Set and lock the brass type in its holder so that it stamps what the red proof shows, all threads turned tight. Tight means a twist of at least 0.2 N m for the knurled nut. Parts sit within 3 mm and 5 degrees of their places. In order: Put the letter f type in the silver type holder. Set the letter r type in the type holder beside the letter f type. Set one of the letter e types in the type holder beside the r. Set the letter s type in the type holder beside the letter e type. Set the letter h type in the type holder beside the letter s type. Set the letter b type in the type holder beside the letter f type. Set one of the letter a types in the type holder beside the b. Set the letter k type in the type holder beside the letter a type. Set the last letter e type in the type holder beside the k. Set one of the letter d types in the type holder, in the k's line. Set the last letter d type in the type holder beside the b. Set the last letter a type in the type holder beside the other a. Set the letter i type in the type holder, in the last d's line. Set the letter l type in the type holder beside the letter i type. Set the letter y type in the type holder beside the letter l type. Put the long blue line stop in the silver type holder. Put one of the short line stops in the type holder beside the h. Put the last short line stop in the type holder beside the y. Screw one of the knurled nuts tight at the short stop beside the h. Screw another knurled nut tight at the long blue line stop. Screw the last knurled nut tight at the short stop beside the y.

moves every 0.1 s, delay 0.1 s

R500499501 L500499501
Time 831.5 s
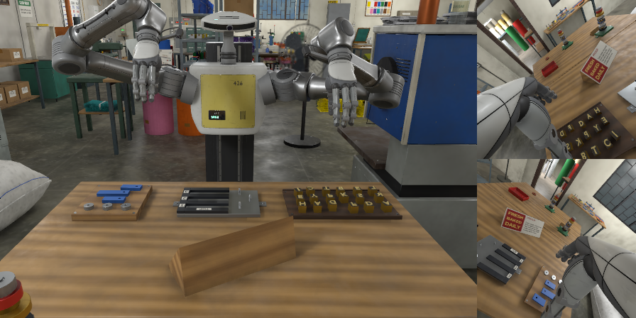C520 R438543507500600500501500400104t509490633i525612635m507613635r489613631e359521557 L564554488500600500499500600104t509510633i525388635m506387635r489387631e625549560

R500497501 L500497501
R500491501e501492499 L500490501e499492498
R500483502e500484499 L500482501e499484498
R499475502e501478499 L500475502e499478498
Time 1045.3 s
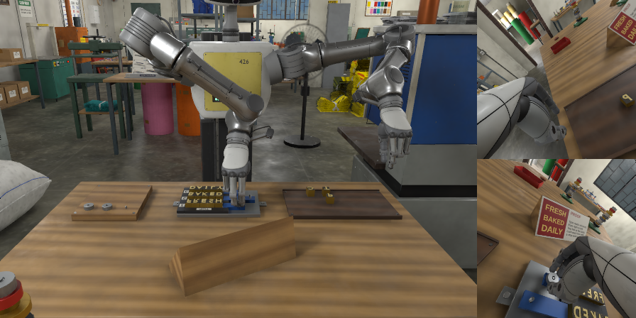C520 R500609471500600499463499407017t516534634i526567635m507567634r489544565e443506496 L604586487500600500493500600014t515471634i516427636m507453580r489457571e641509589

R499500500500556501500t501517495r500501497
R499500500500556501500t501518495r500501498
R499500500500556500500t501518495
R499500500499555500500t501518494i498492498m500494498r500502499
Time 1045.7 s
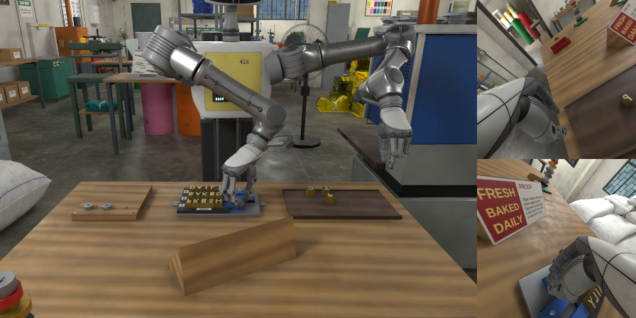C520 R500609471498600500407498463017t516533634i526567635m506566634r489545561e454517496 L604586487500600500493500600014t515471634i516427636m507453580r489457571e641509589

R498500499500556500500t501518494
R498500499500556500500t501518494
R497500499500556500500t501517494i498491497m500493497
R497500500500556500500t501517494
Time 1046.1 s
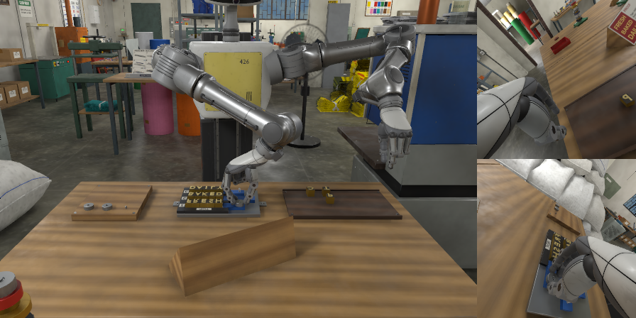C520 R501609471498600501409498542017t516534634i526567635m507567635r489547560e456530496 L604586487500600500493500600014t515471634i516427636m507453580r489457571e641509589

R497500500500556500500t501517494
R497500500500556500500t501517494
R497500500500556499500t501518495e467515497
R496500500500556499500t501518495
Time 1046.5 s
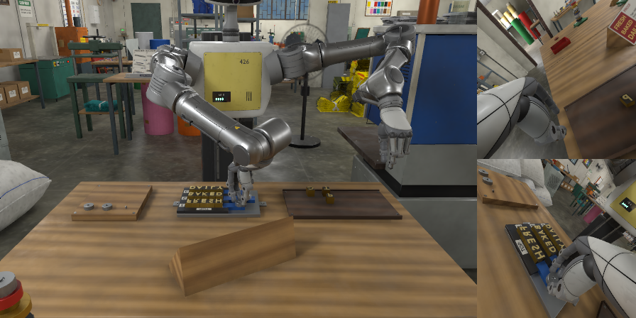C520 R500609471499600502478498597017t516534634i526567635m507567634r489547560e446538495 L604586487499600500493500600014t515471634i516427636m507453580r489457571e641509589

R496500501500556499500t501518495
R496500501500553499500t501518494
R497499501500534499500t501518494
R497499501500513499500t501518494
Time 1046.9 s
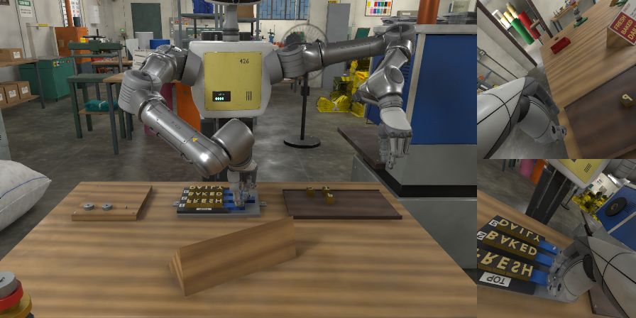C520 R500609471500600501542499591017t516534634i526567635m507567635r489547560e426540494 L604586487499600500493500600014t515471634i516427636m507453580r489457571e641509589

Rt501517495
Rt501517495
Rt501513496i499494498m500495498
R498500501500501500500t500504499i500498500m500498500
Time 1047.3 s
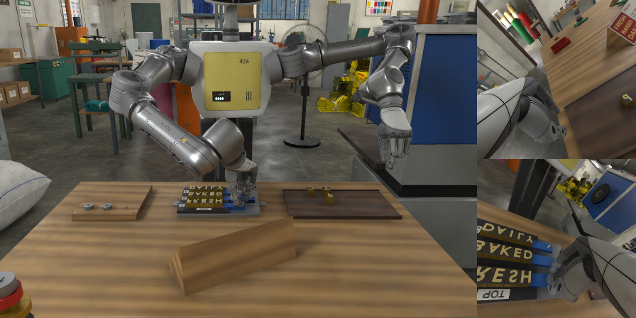C520 R500609471501600501546498589017t516534634i526567635m507567635r489547560e425540495 L604586487499600500493500600014t515471634i516427636m507453580r489457571e641509589

R498500501500497500500t500499500i500501500m500501500
R498498500500478500500
R499497500500458500500i500501500m500501500
R501497500500449500500t500499500i500501500m500500499
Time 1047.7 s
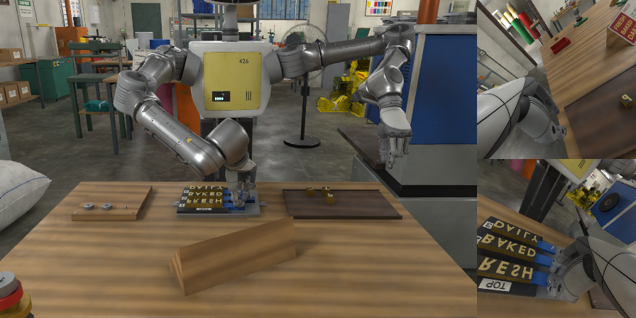C520 R500608471501600502517498598020t516532634i526568635m507569635r489547560e434540494 L604586487500600500493500600014t515471634i516427636m507453580r489457571e641509589

R501498500499447501500t500497500i500503500m500503500
R500498501499446501500t499496500i500504500m500504500
R500498502499446501500r500499503
R500498501499446501500i500502500r500499505
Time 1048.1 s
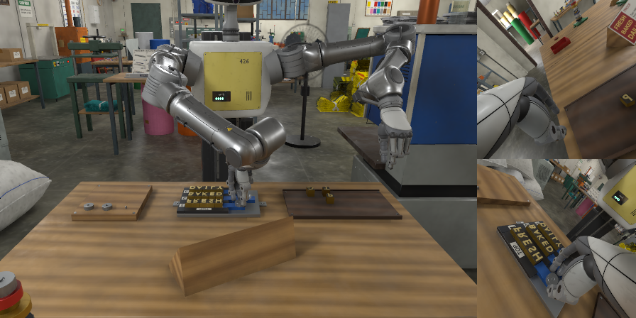C520 R500608471500600502443498582028t515529634i526572635m507572635r489547561e452534495 L604586487500600500493500600014t515471634i516427636m507453580r489457571e641509589

R500499501500450501500m500501500r500499506
R499498501500468501500i500501500r500499506
Rr500498505
R498499500499498500500r500498504
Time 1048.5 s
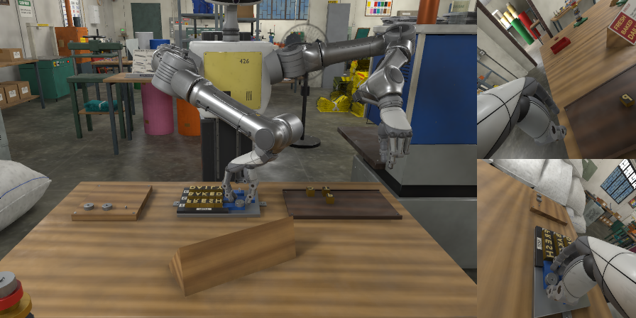C520 R500608471498600501412498547029t515528634i526573635m507573635r489545569e456529496 L604586487499600500493500600014t515471634i516427636m507453580r489457571e641509589

hold
R499499501500500500500
hold
R499500501t500501500i500498500m500499500
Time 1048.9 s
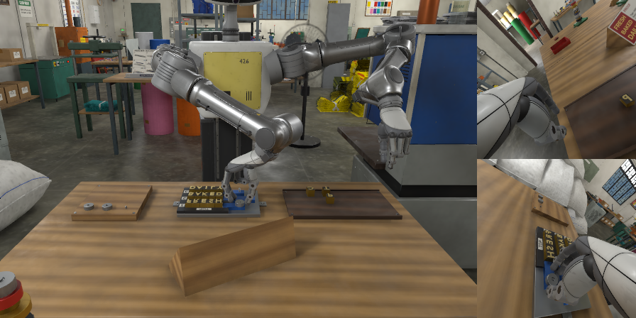C520 R500608471498600501411498546029t515528634i526573635m507573635r489543571e456528496 L604586487500600500493500600014t515471634i516427636m507453580r489457571e641509589

R499502501t501504500i500495500m500496500
R499504501i500495500
R499503501t501504500i500495500m500496500
Rt501503500i500495500m500496500
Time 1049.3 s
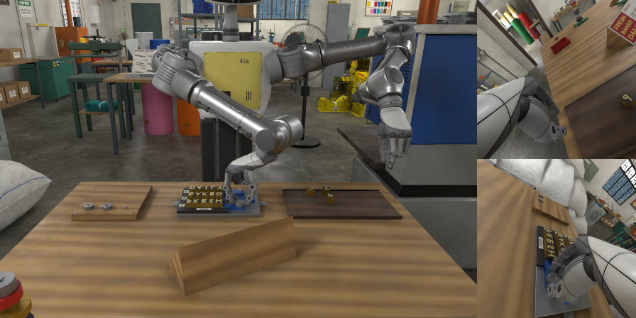C520 R500609471498600501411498546020t516532634i526568636m507569635r489543571e456529496 L604586487500600500493500600014t515471634i516427636m507453580r489457571e641509589

Rt500499500i499500500m500496500
Rt501513496i498493497m500495497r500500499
R499500501500503500500t503529489i497485494m500488494r500500497
R499499501500507500500t503531488i498484494m499487494
R499499501500512500500t503527489i498486495m499489495r500500497
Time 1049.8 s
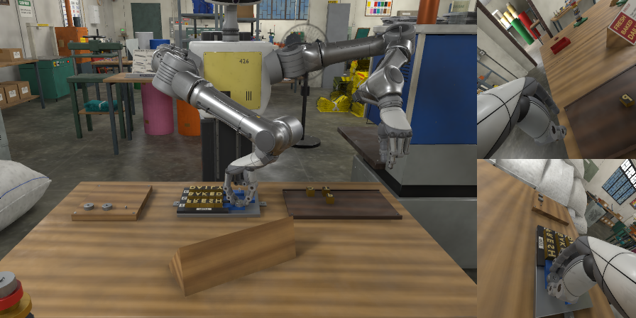C520 R500610471498600501413498549017t516534633i525567635m507567634r489543569e456530496 L604586487500600500493500600014t515471634i516427636m507453580r489457571e641509589

R499499501500516499500t502526490r500500497
R498499501500517499500t502526490r500500497
R498499501500517500500t502526490r500500497
R499499501500517500500t502526490r500501497
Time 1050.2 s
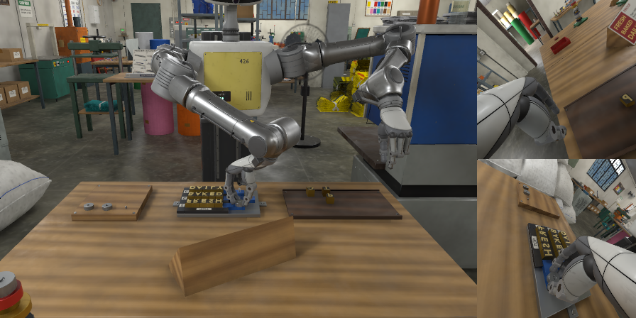C520 R500610471499600502426498567017t516534633i526567635m506567634r489543565e455533496 L604586487500600500493500600014t515471634i516427636m507453580r489457571e641509589

R499499501500517500500t503530487i497484494m500487494r500501497
R498499501500517500500t502526490i498485495m500489495r500501497
R498499501500517500500t502526490r500501498
R498499501500517500500t502526490r500501499
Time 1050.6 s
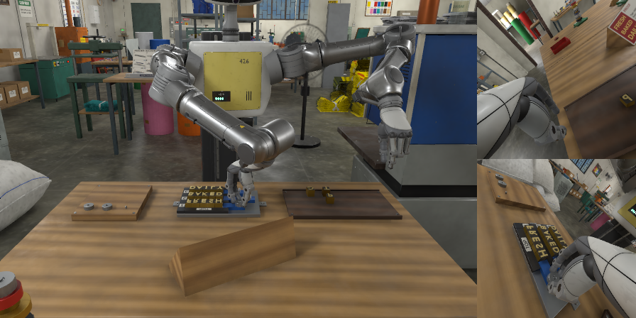C520 R500610471498600502445498584017t516534633i526567635m506567634r489545561e452536496 L604586487500600500493500600014t515471634i516427636m507453580r489457571e641509589

R498499501499517499500t502530487i497484494m500487494r500502499
R498499501499517499500t503534485i496482493m500485493
R498499501500517500500t504537482i496480492m499483492
R498499501500517500500t504537482
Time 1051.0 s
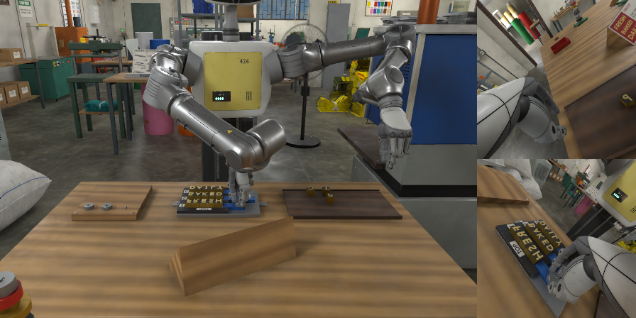C520 R500610471499600502468498595016t516534633i526566635m507567634r489547560e448538495 L604586487499600500493500600014t515471634i516427636m507453580r489457571e641509589

R498499501500516499500t504537482
R498499502500516499500t503536483
R498499502500517500500t503536483
R498499502500517500500t503536482
